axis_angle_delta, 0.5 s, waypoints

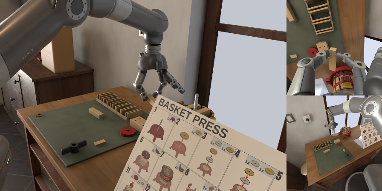R 633 404 931, 0 1 -100, 99 14 0, 16, tips 0 -26 177, 30 126 156, 0 14 174, -30 126 155. Base. Camera 345 -508 1316, 25 89 -38, 97 -26 3

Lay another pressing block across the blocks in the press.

position: 5.1 -14.6 7.9; rotation: -0.06 0.02 1.00 10.1; gripper: 0.2; thumb: 0.0 1.5 -0.5; index: 0.0 0.0 0.0; middle: 0.0 -1.7 -0.8; ring: 0.0 0.0 0.0
base: 0.0 0.0 0.0
